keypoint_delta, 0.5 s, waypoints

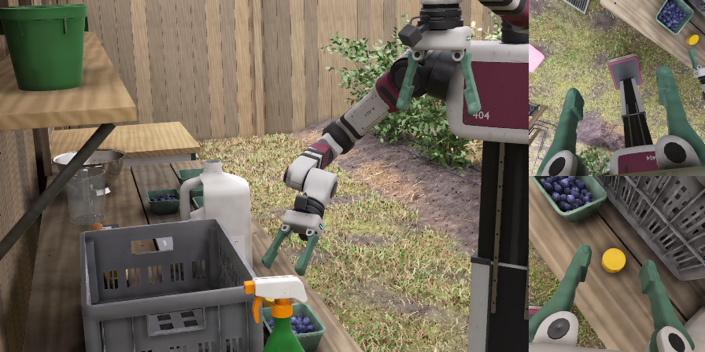R 27 570 1450, -43 64 -63, -82 0 57, 68. L 272 186 1149, 0 100 0, -86 0 51, 100. Camera 656, -1 25 97, 100 3 0

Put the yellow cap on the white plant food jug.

R486532481499500500499500500 L500500500
